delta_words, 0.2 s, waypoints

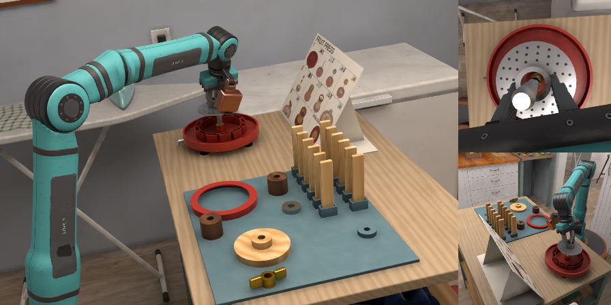R -110 681 1800, -14 93 35, 92 0 39, 47. Base. Camera 820, -5 43 90, 99 11 0

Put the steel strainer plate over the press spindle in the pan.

R down 43 near 1 tipaway 0 close 10 B500500500
